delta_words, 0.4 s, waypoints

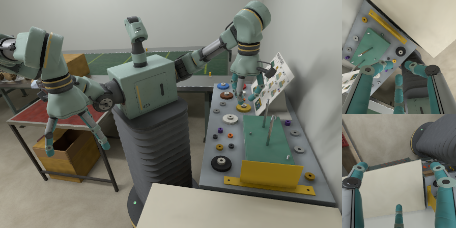R -272 334 434, 0 100 0, 84 -1 55, 142, tips 0 -82 147, 71 41 147, -71 41 147. L 207 349 606, 0 100 1, -57 1 -82, 30, tips 0 23 147, 20 -12 147, -20 -12 147. Base. Camera 736, -5 54 84, 100 10 0

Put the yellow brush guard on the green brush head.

R right 3 up 2 away 5 tipaway 0 L right 3 away 5 tipaway 0 open 1t500499500i500500500m500500500 B500500499
